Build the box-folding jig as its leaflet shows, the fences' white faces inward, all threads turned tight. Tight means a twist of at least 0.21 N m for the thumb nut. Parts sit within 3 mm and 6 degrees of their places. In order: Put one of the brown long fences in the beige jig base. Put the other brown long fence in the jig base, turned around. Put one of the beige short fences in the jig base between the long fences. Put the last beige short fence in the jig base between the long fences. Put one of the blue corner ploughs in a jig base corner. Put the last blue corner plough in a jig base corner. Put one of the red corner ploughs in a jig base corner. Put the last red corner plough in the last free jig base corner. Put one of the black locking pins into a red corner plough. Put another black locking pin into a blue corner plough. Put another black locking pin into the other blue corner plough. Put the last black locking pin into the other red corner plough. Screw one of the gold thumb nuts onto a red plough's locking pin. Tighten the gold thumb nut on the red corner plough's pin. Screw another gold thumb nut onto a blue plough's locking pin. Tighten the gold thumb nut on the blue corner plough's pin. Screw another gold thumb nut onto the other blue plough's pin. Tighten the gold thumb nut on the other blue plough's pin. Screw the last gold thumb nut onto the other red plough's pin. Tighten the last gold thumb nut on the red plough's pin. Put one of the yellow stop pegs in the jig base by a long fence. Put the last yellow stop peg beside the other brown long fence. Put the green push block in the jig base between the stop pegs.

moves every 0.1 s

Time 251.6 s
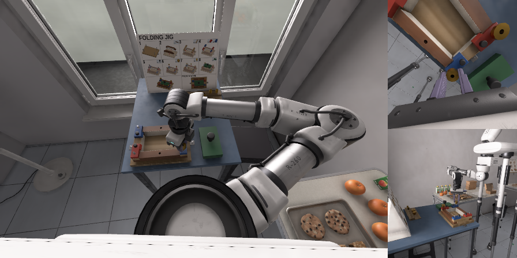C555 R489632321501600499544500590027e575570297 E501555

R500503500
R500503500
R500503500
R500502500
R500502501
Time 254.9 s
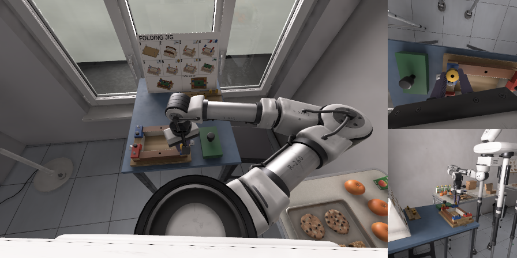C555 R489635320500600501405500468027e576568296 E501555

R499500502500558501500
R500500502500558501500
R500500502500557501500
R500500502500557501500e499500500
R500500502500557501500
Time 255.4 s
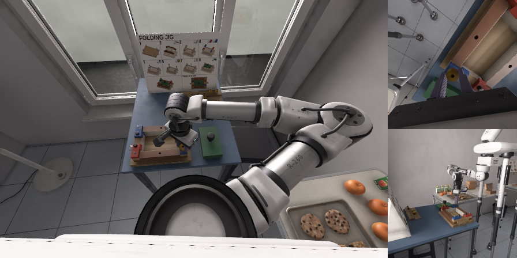C555 R489634320501600501427500568027e576567296 E501555

R501500502499557501500e499501500
R501500502499553500500
R501500501500534500500
hold
R501500501
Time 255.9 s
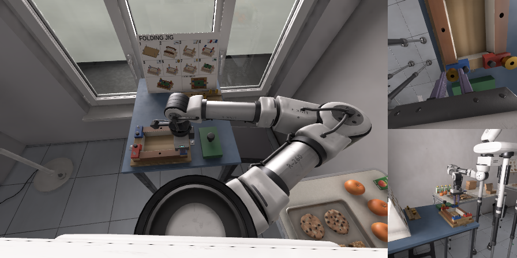C555 R489635320500600500491500600027e575567297 E501555

R501500501500500500500
R500500500
hold
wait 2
R501500501500496500510
R501500501500489499500
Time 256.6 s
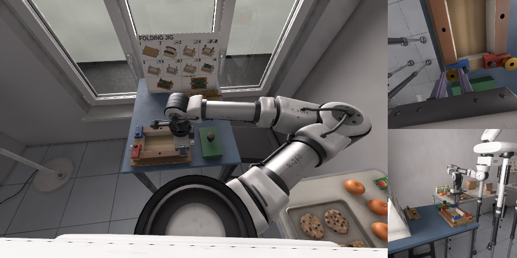C555 R489635321501600500487500599029e575567297 E501555

R501500501501470499500
R500500500501452500500
R500500500500444500500
R500500500500442500500
R500500500501442500500
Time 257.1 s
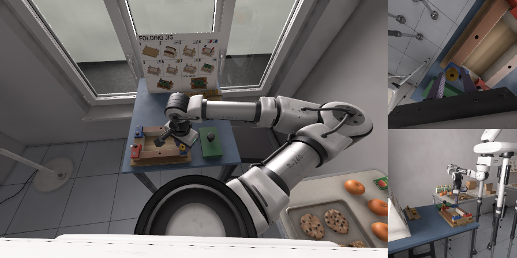C555 R489635321500600501413500549037e576567296 E501555

R500500500501442500500e500504499
R500500500501442500500
R500500500501442500500
R500500500501442500500
R500500500501442499500
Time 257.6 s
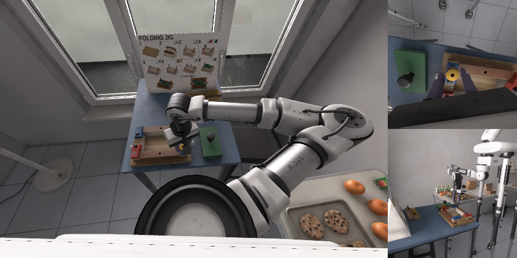C555 R489635321499600501416500445037e576567295 E501555

R500500500501442499500
R500500500500442500500e500505500
R500500500500442500500
R500500500501442500500
R500500500501442500500
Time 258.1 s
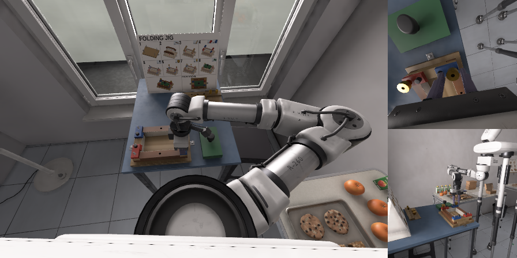C555 R489635321499600500511500401037e576569295 E501555

R500500500500443500500
R500500500501443499500e499503502
R500500500501442499500
R500500500500442500500
R500500500500442500500
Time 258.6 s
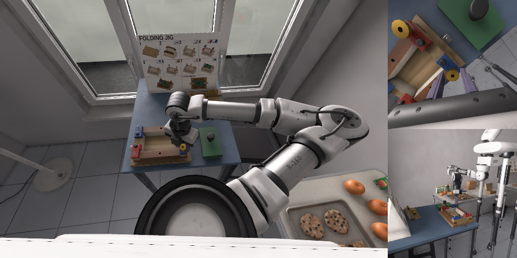C555 R489635321499600499593500464037e576569296 E501555

R500500500501442500500
R500500500501442500500
R501500500501442499500
R501500500501442499500e500504501
R500500500500442500500
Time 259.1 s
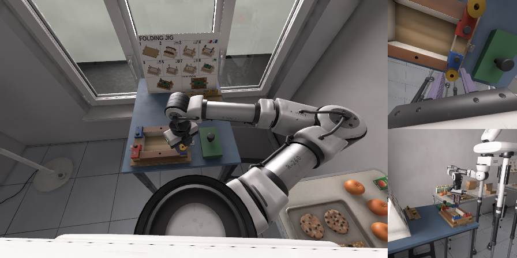C555 R489635321501600500575500566037e576570297 E501555

R500500500500446500500
R500500500500467499500
R500500500500488500500
R500500500500498500500
hold
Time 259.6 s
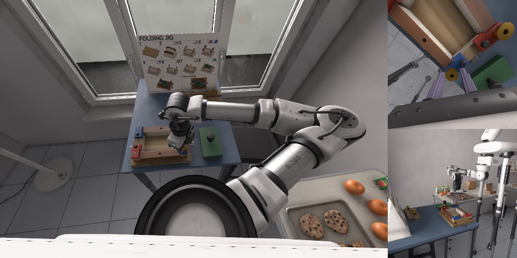C555 R489635321501600499542500591037e575570297 E501555

R500500500500502500477
R500500500500507500500
R500500500500516500500
R500500500500533500500
R500500500500549500500
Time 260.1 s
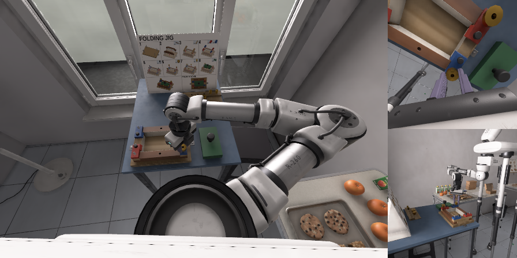C555 R489635321501600499572500569027e575569297 E501555

R500500501500556500500
R500500501500558500500e502504499
R500500501499558501500
R500500501499558501500
R500500501500558501500
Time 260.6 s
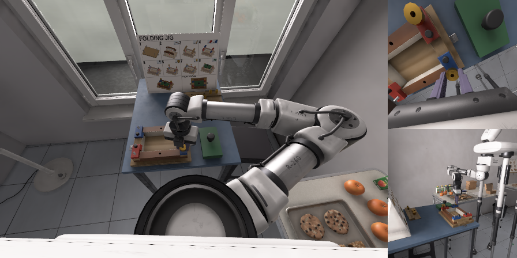C555 R489635320500600499595500469027e576570297 E501555

R500500501500558501500
R500500501499558501500
R500500501500557501500
R500500501500557501500
R500500501500558501500e500501498
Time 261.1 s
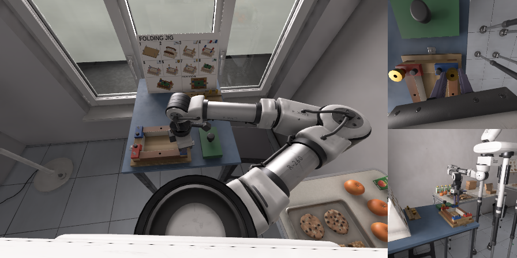C555 R489635321499600500517500401027e576568296 E501555

R500500501500558500500
R500500501500558501500
R500500501500557501500e500500499
R500500501499557501500
R500500501499558501500
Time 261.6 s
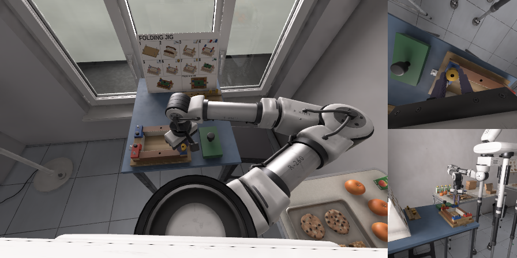C555 R489635321499600501421500439027e576567295 E501555

R500500501499558501500e500501500
R500500501499557501500
R500500501499557501500
R500500501499558501500e499502501
R500500501499558501500
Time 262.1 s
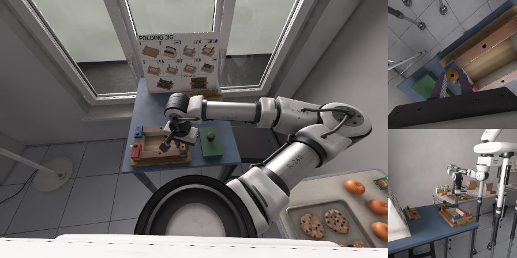C555 R489635321501600501409500542027e576567296 E501555

R500500501500558501500
R500500501500557500500
R500500501499557500500e501503501
R500500501500554501500
R500500501500534500500
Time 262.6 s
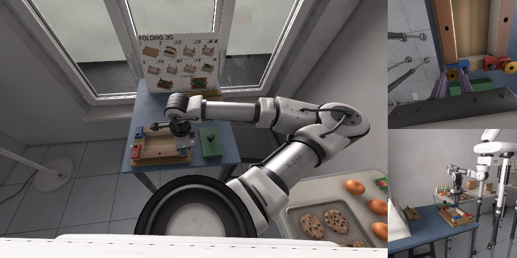C555 R489635321501600500488500599027e575568297 E501555

R500500501500512500500
hold
hold
R500500501500495500510
R500500501500488500500
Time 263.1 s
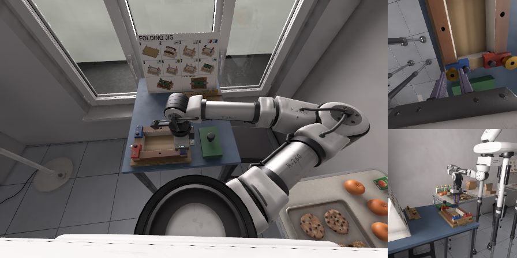C555 R489635321501600500488500599027e575567297 E501555

R500500501500470500500
R500500501501451500500
R500500501501442500500
R500500500500441500500
R500500500500442500500
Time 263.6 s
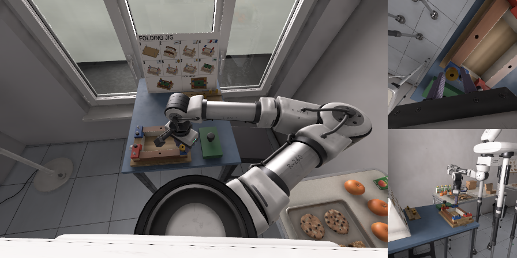C555 R489635321500600501413500549037e576567296 E501555

R500500500501442500500e501502498
R499500499501442500500
R499500499501442500500
R500500500501442500500
R500500500501442499500e501504500
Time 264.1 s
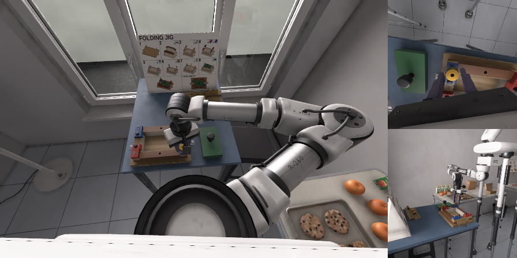C555 R489635321499600501416500445037e576567295 E501555

R500500500501442499500
R500500500500442500500
R500500500500442500500
R500500500501442500500
R500500500501442500500
